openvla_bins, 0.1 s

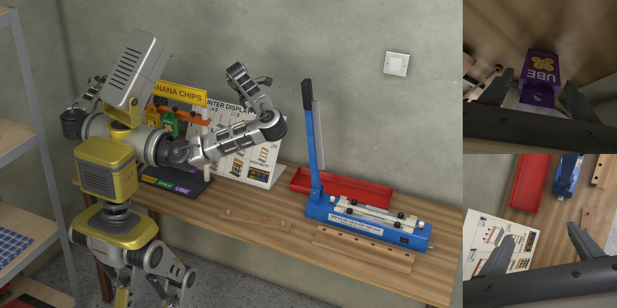R 123 -130 1939, 50 72 48, 3 54 -84, 79. L -305 -82 2374, 3 97 25, 99 -6 10, 75. Base. Camera 1294, 0 -84 -54

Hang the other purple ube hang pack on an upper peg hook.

128 128 128 128 128 128 183 128 134 130 128 128 128 167 128 128 128
